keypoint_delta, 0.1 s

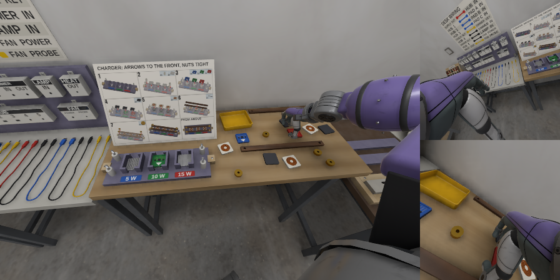R 314 467 464, 0 100 0, -7 0 100, 34, tips 15 13 109, 15 81 111, 6 44 74, -10 40 66. L -389 125 -133, 0 100 0, 53 0 -85, 96, tips 15 12 123, 21 -106 124, 4 -106 125, -13 -107 122. Base. Head -32 49. Camera 503, 0 75 66, 100 0 0

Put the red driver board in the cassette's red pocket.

R539504511501501501501500501t500500500i500500500m500500500r500500500 L500500500 B500500500 E501499
